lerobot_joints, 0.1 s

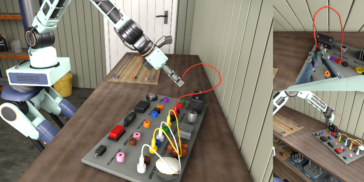R joints 26 40 -4 86 63 37 -92, 709 -213 133, 67 21 -72, 29 -96 -1, 10. Torso joints 266. Base. Camera 614 -1035 446, -8 91 -40, 100 9 0
{"j1.pos": 25.9, "j2.pos": 40.4, "j3.pos": -4.2, "j4.pos": 86.0, "j5.pos": 63.4, "j6.pos": 37.2, "j7.pos": -92.5, "grip.pos": 8, "t1.pos": 266.4, "forward.pos": 0.0, "left.pos": 0.0, "turn_left.pos": 0.0}

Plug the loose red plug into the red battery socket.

{"j1.pos": 31.7, "j2.pos": 44.8, "j3.pos": 1.5, "j4.pos": 86.7, "j5.pos": 71.3, "j6.pos": 36.6, "j7.pos": -105.9, "grip.pos": 0, "t1.pos": 266.6, "forward.pos": 0.0, "left.pos": -0.1, "turn_left.pos": 0.0}
